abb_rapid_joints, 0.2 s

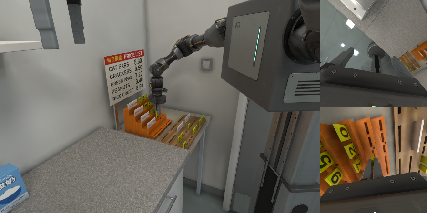R joints 59 69 -94 84 -56 -7 -138, 399 -565 919, 0 0 -100, -87 49 0, 5. L joints 140 13 -133 79 -74 52 144, 564 220 1422, 0 0 -100, 0 -100 0, 110. Torso joints 937. Base. Camera 405 584 1435, -2 -92 -38, -100 3 -2
T_ROB_R: MoveAbsJ [59.3,69.3,-94.3,83.8,-55.6,-6.7,-138.1], vmax, fine, tool0;
T_ROB_R: g_MoveTo 4.8;
T_ROB_L: MoveAbsJ [139.7,13.4,-132.9,79.4,-74.2,51.9,144.4], vmax, fine, tool0;
T_ROB_L: g_MoveTo 110.0;
Set_torso [936.9];
Set_base [0.0,0.0,0.0];

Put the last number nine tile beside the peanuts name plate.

T_ROB_R: MoveAbsJ [57.7,68.0,-94.7,81.7,-53.4,-6.5,-138.9], vmax, fine, tool0;
T_ROB_R: g_MoveTo 0.0;
